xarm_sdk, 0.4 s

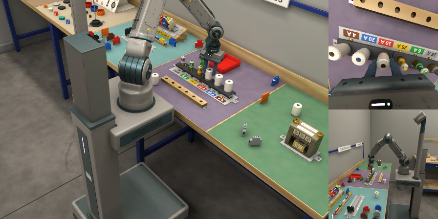R 508 -6 82, 0 0 -100, -32 95 0, 36. Base. Camera -608 -948 968, 52 59 -62, 77 -64 3
arm.set_servo_cartesian([508.2, -6.5, 81.6, -179.8, 0.2, -161.0])
arm.set_gripper_position(279)
base.move(0.0, 0.0, 0.0)

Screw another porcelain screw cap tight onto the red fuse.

arm.set_servo_cartesian([508.4, -8.8, 80.4, -179.9, 0.3, -192.2])
arm.set_gripper_position(203)
